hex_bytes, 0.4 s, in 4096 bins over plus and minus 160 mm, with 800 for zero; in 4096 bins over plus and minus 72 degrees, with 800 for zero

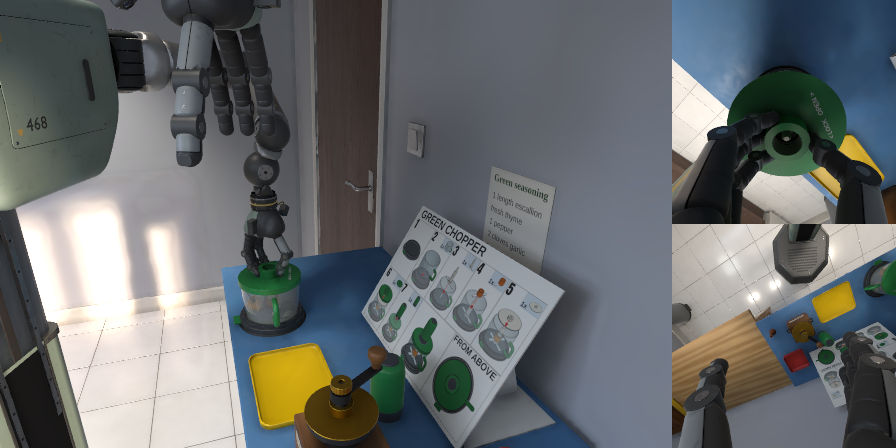R -103 56 394, 0 100 0, 10 0 100, 126, tips 0 -75 145, 23 74 147, 0 74 147, -23 74 147. L -161 443 894, 0 100 0, 88 0 -47, 40, tips 0 33 144, 23 -15 146, 0 -25 146, -23 -13 146. Base. Camera 1436, 0 35 94, 100 1 0

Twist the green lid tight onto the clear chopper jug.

80080080080080080000080080080080080080080080080080080080080D8008048028019D5CC0800800800800800800800800800800800800800800800
